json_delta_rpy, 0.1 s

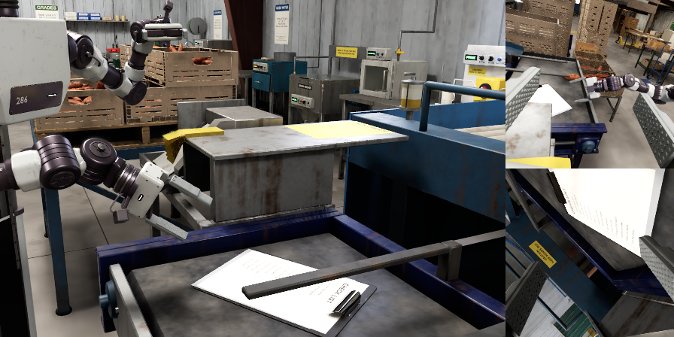R 641 -149 146, 79 31 -53, -59 15 -80, 104. L 338 300 505, 54 -84 -7, -84 -53 -3, 104. Camera 1074 -998 520, -32 91 -27, 94 34 1

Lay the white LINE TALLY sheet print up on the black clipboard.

{"done": true}
